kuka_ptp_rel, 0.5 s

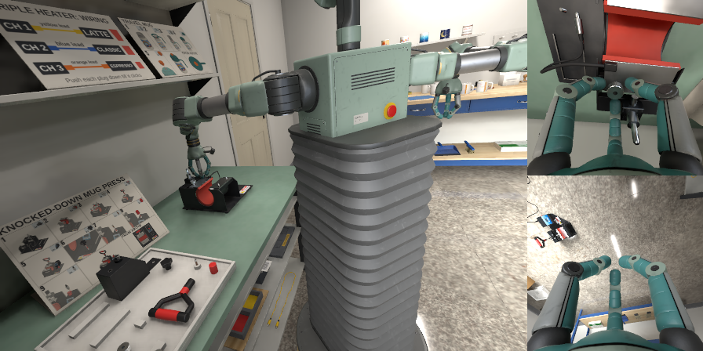R joints 92 129 -87 121 -127 116 137, 105 -587 1096, 0 0 -100, 100 -6 0, 14, tips 0 -15 147, 13 8 146, -13 7 146. L joints 88 43 -112 55 -101 83 158, 593 423 965, 0 0 -100, -99 16 0, 34, tips 0 25 147, 21 -12 147, -22 -13 146. Torso joints 490. Base. Camera -588 534 1372, 87 -32 -38, -39 -91 -15

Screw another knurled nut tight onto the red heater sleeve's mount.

R: PTP_REL {A1 -0.01, A2 -0.06, A3 0.02, A4 0.03, A5 -0.01, A6 0.03, A7 0.07}
R: GRIP(14.3)
L: PTP_REL {A1 0.18, A2 0.06, A3 -0.80, A4 -0.11, A5 1.17, A6 -1.09, A7 -35.89}
L: GRIP(5.3)
L: SET_thumb({thumb_x 0.0, thumb_y -14.1, thumb_z -1.8})
L: SET_index({index_x -11.1, index_y 7.2, index_z -2.1})
L: SET_middle({middle_x 11.9, middle_y 6.9, middle_z -2.9})
